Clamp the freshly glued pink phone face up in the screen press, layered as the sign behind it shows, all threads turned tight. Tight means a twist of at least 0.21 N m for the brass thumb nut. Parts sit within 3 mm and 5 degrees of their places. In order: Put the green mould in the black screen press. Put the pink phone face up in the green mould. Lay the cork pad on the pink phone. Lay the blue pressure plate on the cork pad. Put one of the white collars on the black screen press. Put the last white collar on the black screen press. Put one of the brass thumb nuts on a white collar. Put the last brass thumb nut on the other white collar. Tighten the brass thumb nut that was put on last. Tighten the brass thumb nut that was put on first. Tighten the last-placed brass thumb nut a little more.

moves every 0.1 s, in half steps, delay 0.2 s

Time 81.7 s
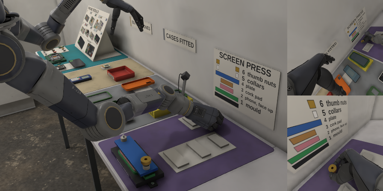C526 R554647497544570556579500438012t516526624i515563626m507544572r490540564l479539558e465597423 L477572557500600499401500486096t515512623i521394624m504394625r487393622l472396602e394572560

Rt500516496i502486496m500500497r500500497l500500498
Rt500514496i502487496m500500497r500500497l500500498
R499498498t500517495i502485495m500500497l500500498
R497486497t501519495i503483495m500500497r500501498l500501498
R492472494t500516496i502485496m500500497l500501498
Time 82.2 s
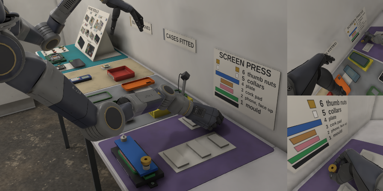C526 R554647497544570556579500438012t516527624i515563625m507544567r491540559l479539554e465597423 L477572557501600499401500486096t515512623i521394624m504394625r487393622l472396602e394572560

R479464488500490500500t501511497i502490497r499501498e494516466
R467466481500480500500t501508498i501491497m500501498r499501499l500501499e483526447
R454476474500472500500t502510498i502489497
R447484472500464500500t502512497i502487496r500502499l500501499
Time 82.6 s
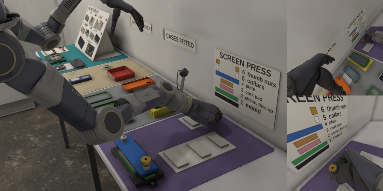C526 R552642497542571557581500441012t515528624i515565626m507544564r490541557l479540552e464599419 L477572557500600499401500486096t515512623i521394624m504394625r487393622l472396602e394572560

R447488472500462500500t501514496i502486496
R448488474500464500500t501516496i502484495
R446488475500464500500t502517495i503483494
R445488473500462500500t502518495i503482494e462514451
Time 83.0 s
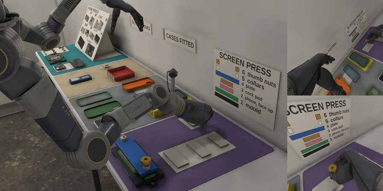C526 R541638491526571565593500462012t515527624i515564626m507545562r490543556l478542551e455607405 L477572557500600499401500486096t515512623i521394624m504394625r487393622l472396602e394572560

R447490472500462500500e467510454
R447490472500462500500e469508461
R446490475500462500500e470504465
R446490475500462500500e475502468
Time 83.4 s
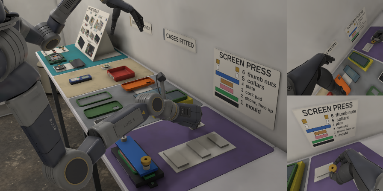C526 R528636486508571570599500489012t515527624i515564625m507545562r490543556l478542551e445611394 L477572557500600499401500486096t515512623i521394624m504394625r487393622l472396602e394572560

R446490475500462500500
R446490475500462500500
R444490476498462501500
R444492474498462501500
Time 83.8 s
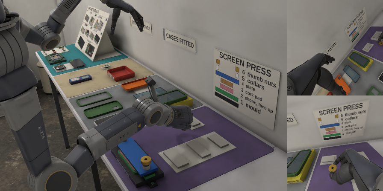C526 R516634481488571570598500517012t515527624i515564625m507545562r490543556l478542551e438612388 L477572557500600499401500486096t515512623i521394624m504394625r487393622l472396602e394572560

R444492474501460502500
R444490476501460502500e505494477
R446492475498462501500e509492476
R446492475498462501500
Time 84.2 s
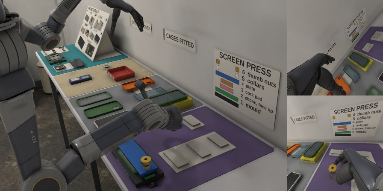C526 R503631475469570564590499544012t515527624i515564625m507545562r490543556l478542551e434612385 L477572557500600499401500486096t515512623i521394624m504394625r487393622l472396602e394572560

R444492476498462501500
R444494476498464501500
R442500474501476502500
R441504472501490502500
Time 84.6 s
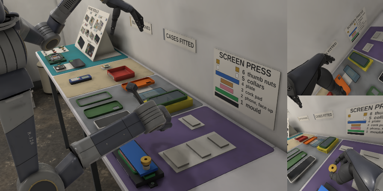C526 R491629470453571552573499568012t515527624i515564625m507545562r490543556l478542551e434611381 L477572557500600499401500486096t515512623i521394624m504394625r487393622l472396602e394572560

R444502476498494501500e410522595
R457502482
R467502487
R476504491
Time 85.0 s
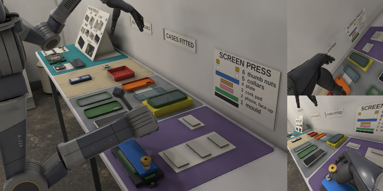C526 R479629464447571546565499576012t515527624i515564625m507545562r490543556l478542551e421614393 L477572557500600499401500486096t515512623i521394624m504394625r487393622l472396602e394572560

hold
Rt502515496i502486496
Rt502510498i501491498
Rt502509498i501492498
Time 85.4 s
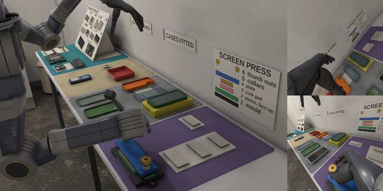C526 R474630463446571546565500576012t515527624i515564625m507545562r490543556l478542551e412613413 L477572558500600499401500486096t515512623i521394624m504394625r487393622l472396602e394572560

Rm499500501
Rl500500501
hold
hold
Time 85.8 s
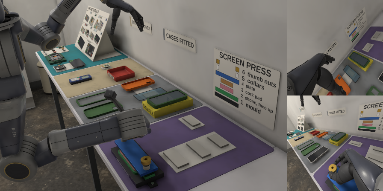C526 R474630463446571545564500576013t516527624i515565626m507545563r490543556l478542551e412613412 L477572557500600499401500486096t515512623i521394624m504394625r487393622l472396602e394572560

R497500497
R497504499
R497508499e499502490
R497508499e500502485
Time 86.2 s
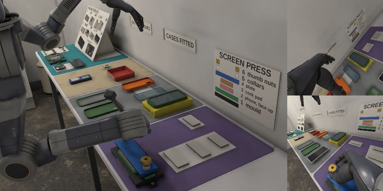C526 R474630463446571545564500576013t516527624i515565626m506545563r490543556l478542551e412613412 L477572557500600499401500486096t515512623i521394624m504394625r487393622l472396602e394572560

R499506498e501502489
R499506498e501502491
Re500502492
Rt500509498
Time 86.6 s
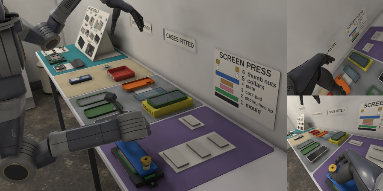C526 R474632463446571545564500576013t516527624i515565626m506545563r490543556l478542551e412613411 L477572557500600499401500486096t515512623i521394624m504394625r487393622l472396602e394572560

hold
Rr500500501
Rl501500500
R497500497502508499500
R497500497502518499500
R496500495500526500500
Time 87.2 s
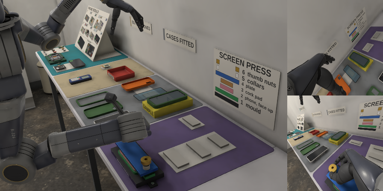C526 R474632463446571545565500576013t515527624i515565626m506545563r490543557l478542552e412613410 L477572557500600499401500486096t515512623i521394624m504394625r487393622l472396602e394572560

R494500495500530500500t501510498i501490498
R494500495500532500500i501489497r500500499
R494500495498534501500t501509498i501490498
R494500495498534501500t502509498i502490497
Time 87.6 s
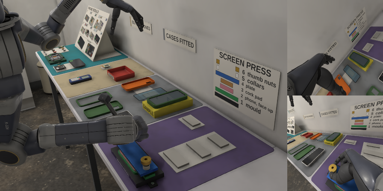C526 R474632463455571555577499563012t515527624i515565626m506545563r490543557l478542552e402608425 L477572557500600499401500486096t515512623i521394624m504394625r487393622l472396602e394572560

R492500496500534500500t502510498i502489497e455448556
R492500496500534500500
R493500498500534500500
R493500498500532500500t502511497i502487496
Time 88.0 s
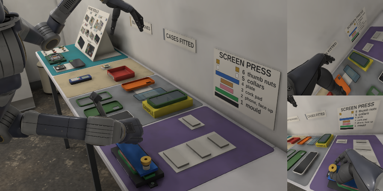C526 R473632462471571565591500541012t515528624i515565626m506545563r490543556l478542551e391598438 L477572557500600499401500486096t515512623i521394624m504394625r487393622l472396602e394572560

R493500498500532500500t502513497i502485496m500500499e464436539
R493500498500530500500t502514496i502483495
R493500498500526500500i502484495e469452516
R495500497500518500500t501506499i501492498
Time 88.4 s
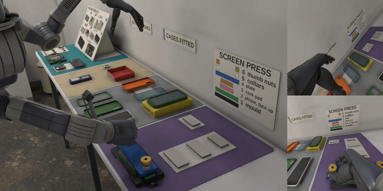C526 R473632462488571570599500516012t515528624i516565626m506545563r490543556l478542551e383585447 L477572557500600499401500486096t515512623i521394624m504394625r487393622l472396602e394572560

Rt500499500i501500500m500500501
Rt500497500i500501500
Rt500496500i500502500
Rt500495500i500503499
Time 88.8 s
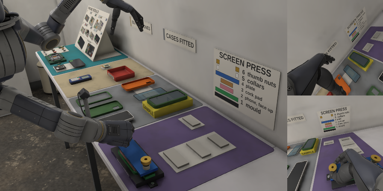C526 R472632462498571570600500503012t515529624i516567626m506545562r490543556l478542551e378577449 L477572557500600499401500486096t515512623i521394624m504394625r487393622l472396602e394572560

Rt500494500i500506499m500499504r500498502l500499502
Rt500496500m500500506r500499504l500499503
Ri499502500m500500506r500499503
Rm500500506r500499506l501497503
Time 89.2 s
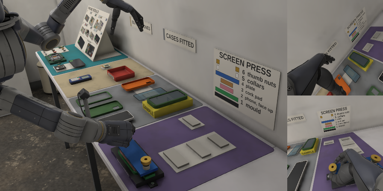C526 R472632462498571570600501503020t515523624i516571625m506545564r490542557l478541552e378577449 L477572557500600499401500486096t515512623i521394624m504394625r487393622l472396602e394572560

R499498498m500499505l501498503
R499494498m500500502r500500504l501499503e495504491
R499488498m500500502r500500502e489506487
R499484498r500500502l500500502
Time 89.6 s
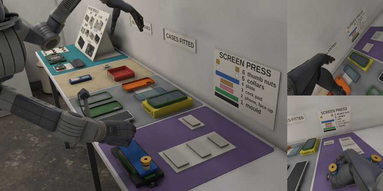C526 R472632462498571571600500503023t515521624i515574625m506544572r490540563l479538556e378577449 L477572557500600499401500486096t515512623i521394624m504394625r487393622l472396602e394572560

R499484498
R499488498
Rl500501501
hold
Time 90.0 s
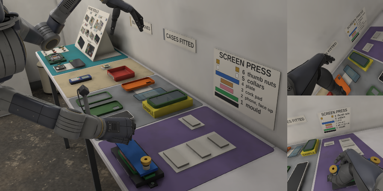C526 R472629462498571571600500503023t515521624i515574625m506544574r490540566l479538559e377578447 L477572557501600499401500486096t515512623i521394624m504394625r487393622l472396602e394572560

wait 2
Rt500495501i501506501m500500506
Rt500484502i501517502m499507527
Rt500474500i503525500m498533545
Rt500474498i504522498m499554541
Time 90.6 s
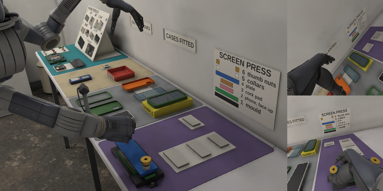C526 R472629462498571571600500503024t515520624i515575626m506543576r490540566l479539560e377578447 L477572557500600499401500486096t515512623i521394624m504394625r487393622l472396602e394572560

Rt500482497i504514497m501549521
Ri506507498m502531504
Ri504503499m501514499
hold
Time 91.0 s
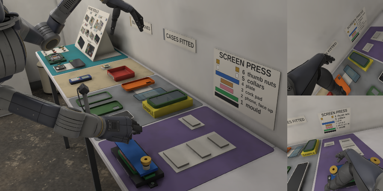C526 R472629462498571571600500503092t515490624i520603625m505593626r490540566l479539560e377578448 L477572557500600499401500486096t515512623i521394624m504394625r487393622l472396602e394572560

R499498498499496498500t500505502i501494501m500493500
R501498497497484499500t500512501i500489500m500487500
R504498499493468498500m500487500
R506500500486446496500t500511500i500495498m500488500e558594450
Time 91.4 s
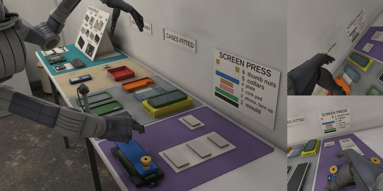C526 R472629462497571570600500504096t515489623i523601626m506604625r490540566l479539560e377578447 L477572557500600499401500486096t515512623i521394624m504394625r487393622l472396602e394572560

R507500502484430495500i500492499m500488500e586610433
R505498503483424493500t500506499i500488500m500488500e600606418
R503498503484424490500t500511500i500487500m500488500
R501500502489440491500t500512500i500493500m500495500
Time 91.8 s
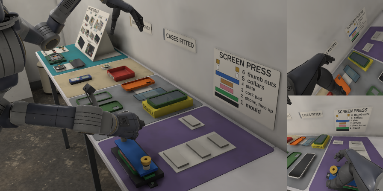C526 R473629463475577558591499541070t515503625i523589625m506586625r490540566l479539560e389597437 L477572557501600499401500486096t515512623i521394624m504394625r487393622l472396602e394572560

R497502499494462494500t500511500i500495500m500496500
R498500501498474494500t500500499i500498500
R501496502500478494500t500505499i500494499m500494499r500500498l500500498e544516438
R500498500498480494500t500501500i501500500m501500500r499500500l501500500
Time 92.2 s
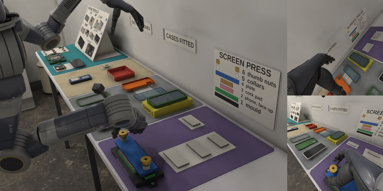C526 R473629462458584534564500577046t515515625i523577625m506576625r490540566l479539560e407612416 L478572557500600499401500486096t515512623i521394624m504394625r487393622l472396602e394572560

R499502498499480496500t500508500i500497500m500498500r500500499l500500499e570506369
R497502499499480496500t500502501i500501501m500502501r500500501l500500501e584492361
R498498501499480496500t500505500i500497500m500498500r501500500l500499500
R501498502499480496500t500498500i500501500m500501500r500500501l500500501
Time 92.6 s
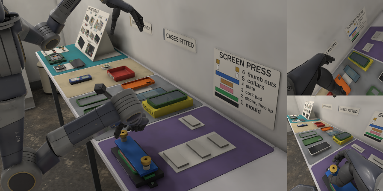C526 R473630463457587525550500587040t515519624i524574625m506573625r490540565l479539559e419614396 L477572557501600499401500486096t515512623i521394624m504394625r487393622l472396602e394572560

R499498504498466492500t500498500m500501500
R495500506497440484500
R498500507500418479500
R497498505503408476500e630442501
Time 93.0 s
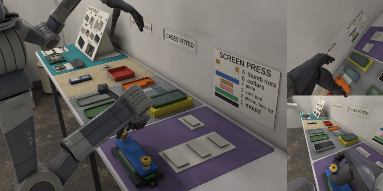C526 R473630463456589514531500595038t515520624i524574625m506574625r490540566l478539560e436610380 L477572557501600499401500486096t515512623i521394624m504394625r487393622l472396602e394572560

R495498506507404475500
R493500504509402476500
R490500501514402479500
R491500499518402484500
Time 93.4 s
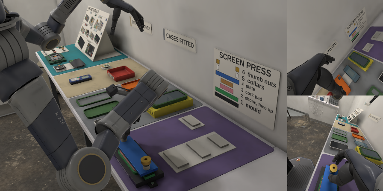C526 R473630463472595489464500593040t515519624i524574625m506574625r490540566l478539560e463599380 L478572557500600499401500486096t515512623i521394624m504394625r487393622l472396602e394572560

R495502497521402487500e551460543
R497502497524402490500
R497502497521402493500e537462545
R497502499514402498500e553434555
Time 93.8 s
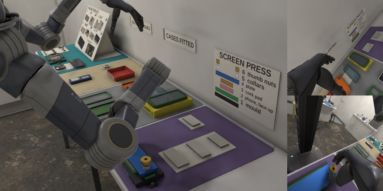C526 R472630464495599490410499543040t515519624i524574625m506574625r490540566l478539560e476590390 L477572557501600499401500486096t515512623i521394624m504394625r487393622l472396602e394572560

R498502501506402500500e561410567
R500502500503402501500e552404580
R499502498501402502500e537404585
R497500499500402500500e517424583
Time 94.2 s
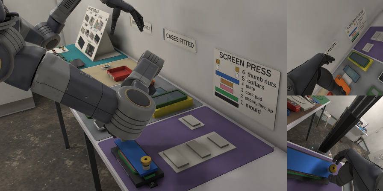C526 R472631464500600500405500469040t515519624i524574625m506574625r490540566l478539560e487576402 L477572557500600499401500486096t515512623i521394624m504394625r487393622l472396602e393572560

R497500499500406500500e504438574
R497500499500412500500e498454559
R499500498500424500500t500501500e495468544
R499502496500442500500t500506499i500498499m500497499r500500499l501500499e496464535
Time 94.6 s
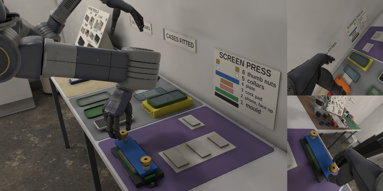C526 R472632464500600500451500413040t515519624i524574625m506574625r490540566l478539560e492558419 L477572557500600499401500486096t515512623i521394624m504394625r487393622l472396602e394572560

R499500498500460500500t500503500i500497500m500497500r499500500l501500500
Rt500506499m500497499r500500499l500500499e498484513
R499500496500496500500t500499500i500501500m500500501r500500501l500499500
R499500496t500502500i500499500m500499500r501500500l500499500
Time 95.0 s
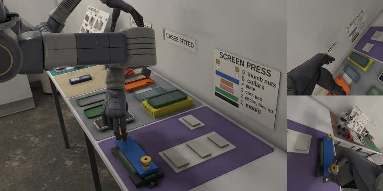C526 R472632464500600500496500400034t515523624i524572625m506572625r490540566l479539559e492551427 L477572557500600499401500486096t515512623i521394624m504394625r487393622l472396602e394572560

Rt500498500i500500501m500500501r500500501l500500501
Rt500503500i500498500m500498500r500500499l500501500
Rt500498500i500499500m501500500r499500500
Rt500503501i500494500m500495500
Rt500503500i500495500m500495500
